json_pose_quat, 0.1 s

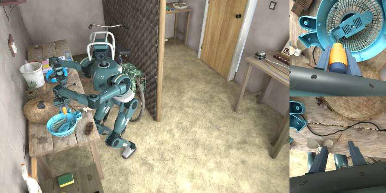R 314 -225 234, 0 0 -100, -13 -99 0, 46. L 448 -33 188, -1 -2 -100, 92 -40 0, 30. Base. Camera 1021 1305 1349, -59 -52 -62, -65 76 -1
{"right": {"position": [0.314, -0.225, 0.234], "rotation": [0.000, -0.998, 0.067, 0.000], "gripper": 0.046}, "left": {"position": [0.448, -0.033, 0.188], "rotation": [0.007, 0.837, 0.548, -0.008], "gripper": 0.030}, "base": [0.000, 0.000, 0.000]}

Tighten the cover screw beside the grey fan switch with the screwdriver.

{"left": {"position": [0.447, -0.032, 0.188], "rotation": [0.006, 0.686, 0.728, -0.009], "gripper": 0.000}}
